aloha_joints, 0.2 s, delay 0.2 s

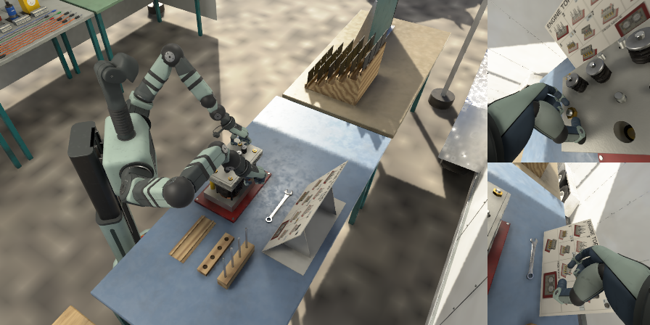R joints 143 43 52 117 57 0 -24, 501 -195 281, -1 1 -100, 99 10 -1, 15, tips 14 20 91, 15 58 92, 6 37 62, -9 33 55. L joints 144 12 25 119 18 8 -13, 503 104 195, 0 0 -100, -96 29 0, 17, tips 14 -18 91, 14 -59 92, 5 -37 61, -8 -33 55. Torso joints 723. Base. Camera 285 -1114 1428, 12 66 -74, 98 -20 -1
[2.517, 0.205, 0.442, 2.081, 0.310, 0.142, -0.230, 0.21, 0.014, -0.018, 0.091, 0.014, -0.059, 0.092, 0.005, -0.037, 0.061, -0.008, -0.033, 0.055, 2.500, 0.744, 0.904, 2.050, 0.998, -0.005, -0.421, 0.18, 0.014, 0.020, 0.091, 0.015, 0.058, 0.092, 0.006, 0.037, 0.062, -0.009, 0.033, 0.055, 0.723, 0.000, 0.000, 0.000]

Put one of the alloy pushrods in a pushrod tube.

[2.544, 0.208, 0.446, 2.082, 0.316, 0.116, -0.226, 0.17, 0.014, -0.021, 0.090, 0.014, -0.058, 0.092, 0.005, -0.036, 0.062, -0.008, -0.034, 0.056, 2.508, 0.786, 0.887, 2.072, 0.993, 0.004, -0.453, 0.18, 0.015, 0.020, 0.091, 0.015, 0.058, 0.092, 0.006, 0.037, 0.062, -0.009, 0.034, 0.054, 0.723, 0.000, 0.000, 0.000]
